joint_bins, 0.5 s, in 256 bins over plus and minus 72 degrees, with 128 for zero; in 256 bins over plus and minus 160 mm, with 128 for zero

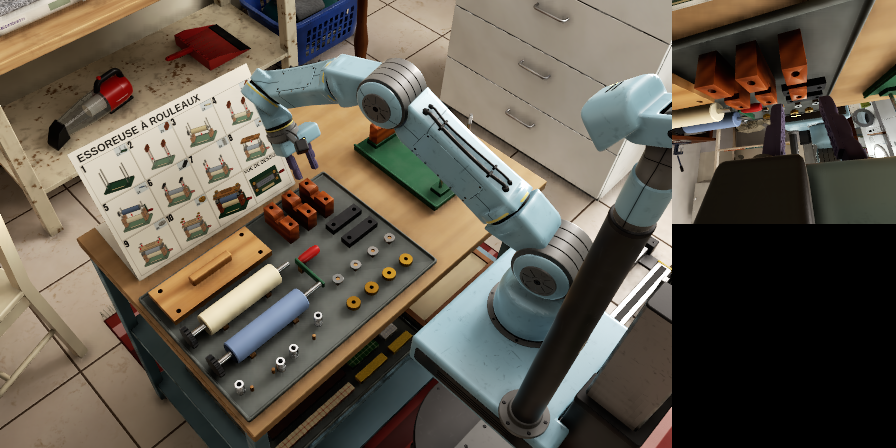R joints -10 56 1 67 -29 106 -24, 604 121 101, -50 1 -87, 0 -100 -1, 36. Torso joints 498. Base. Camera -168 756 1168, 45 -43 -78, -69 -72 0

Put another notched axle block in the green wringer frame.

128 130 128 128 128 127 128 126 128 128 128 128
